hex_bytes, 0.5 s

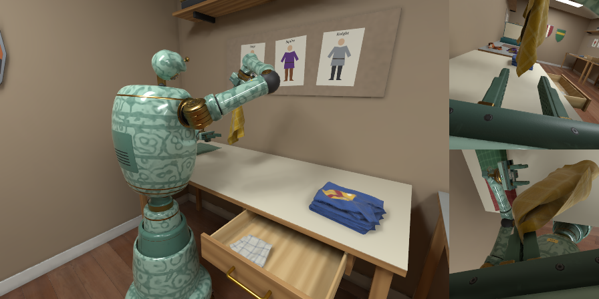R 40 62 1253, -46 82 33, 66 57 -49, 2. L -55 324 1392, 72 -11 -68, -69 0 -73, 44. Base. Camera 1320, 0 29 96, 100 1 0

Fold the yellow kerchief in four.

7CC86183B7F075564FFD17607708186DC7BC7D6988800800800
